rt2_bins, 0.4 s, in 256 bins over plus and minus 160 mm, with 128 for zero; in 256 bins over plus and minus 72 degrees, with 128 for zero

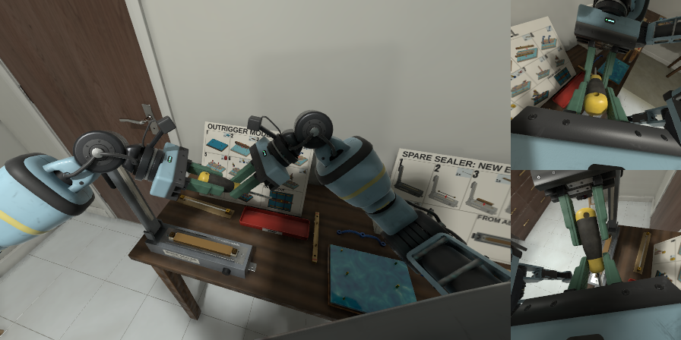R 437 -30 306, 0 76 -65, 100 1 0, 26. L 437 10 328, -1 -85 -52, -100 1 0, 35. Base. Head -10 41. Camera 108 -15 642, 74 -14 -66, -18 -98 0

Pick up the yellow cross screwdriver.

0 128 128 128 128 128 127 150 128 128 128 128 128 128 255 128 128 128 128 128
